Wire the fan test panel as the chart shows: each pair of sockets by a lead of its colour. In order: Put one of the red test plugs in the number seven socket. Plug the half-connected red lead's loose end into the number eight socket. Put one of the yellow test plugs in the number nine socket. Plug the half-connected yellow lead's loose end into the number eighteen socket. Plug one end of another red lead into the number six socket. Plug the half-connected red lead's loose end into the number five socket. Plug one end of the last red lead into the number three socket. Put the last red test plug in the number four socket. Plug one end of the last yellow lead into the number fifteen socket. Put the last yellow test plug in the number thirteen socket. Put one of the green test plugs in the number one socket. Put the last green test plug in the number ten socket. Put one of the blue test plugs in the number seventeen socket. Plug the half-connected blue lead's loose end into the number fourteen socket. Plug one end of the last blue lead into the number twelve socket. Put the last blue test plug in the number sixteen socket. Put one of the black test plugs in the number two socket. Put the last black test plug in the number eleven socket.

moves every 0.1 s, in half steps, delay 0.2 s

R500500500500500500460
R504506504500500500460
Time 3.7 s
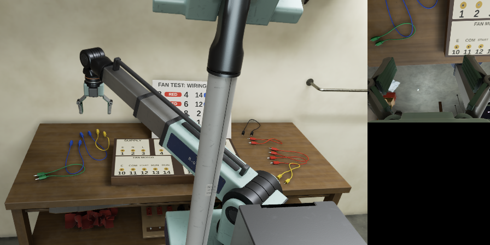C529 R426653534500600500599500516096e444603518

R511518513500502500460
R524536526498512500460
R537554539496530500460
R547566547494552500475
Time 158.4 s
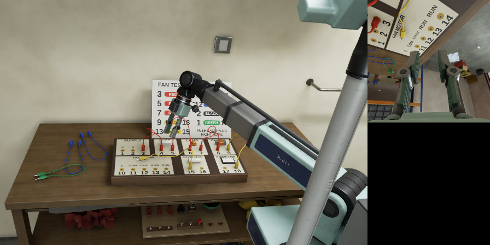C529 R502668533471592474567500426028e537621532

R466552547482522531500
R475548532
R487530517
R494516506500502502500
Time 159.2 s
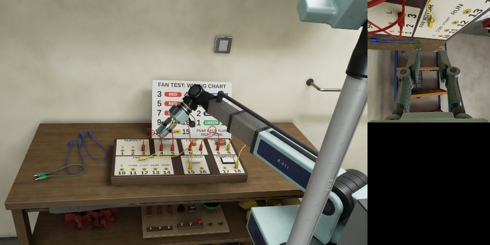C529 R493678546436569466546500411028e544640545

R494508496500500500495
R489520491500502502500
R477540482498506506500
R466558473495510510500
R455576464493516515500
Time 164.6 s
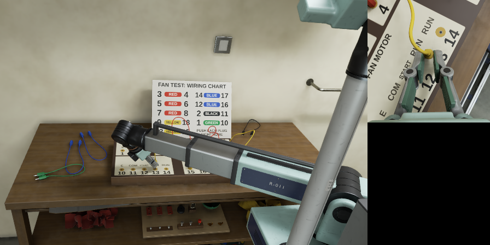C529 R487698518547581535561500421014e483651488

hold
R500504500500500502500
hold
hold
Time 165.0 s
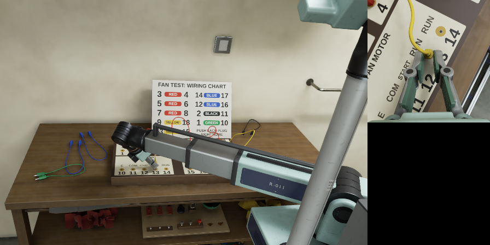C529 R487699518547581536561500421014e483652488

hold
R502514502
R502522502498500502500
R502530502496500504500
R504528502
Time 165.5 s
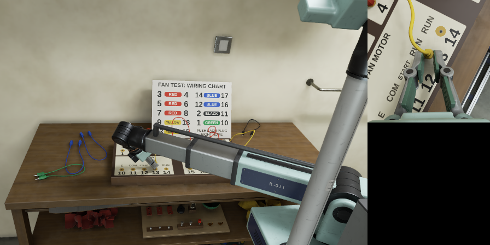C529 R487699518546581536561500421014e484652488

R502528502
hold
hold
hold
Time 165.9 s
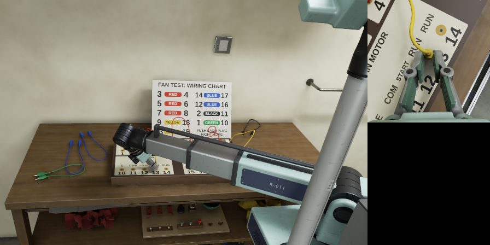C529 R487701518545582535561500421014e484654488

R500512502
R500506502498500502500
R500502502
R500498502500500500500
hold
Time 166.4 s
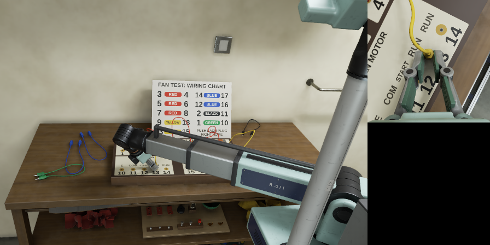C529 R487702518546582535561500421014e484654489

hold
hold
R500498500500500500514
hold
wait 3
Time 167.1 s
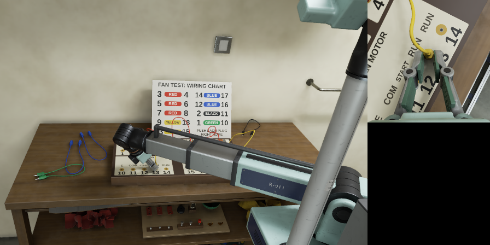C529 R487702518545582535561500421020e484654489

hold
R492488495
R485474489
R468444477
R451422466
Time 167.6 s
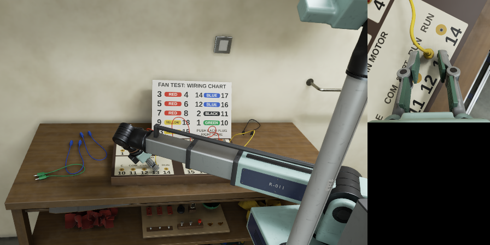C529 R487701518546582535561500421028e484653488

R423410462498502504500
R399414462493504509500
R380436470484506521500
R373458482475510534500
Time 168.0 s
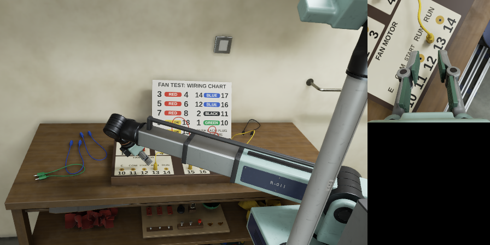C529 R478688512545583534561500421028e478644485

R376482492466514547500
R384496501461516557500
R391508505461518563500
R395514508461518565500
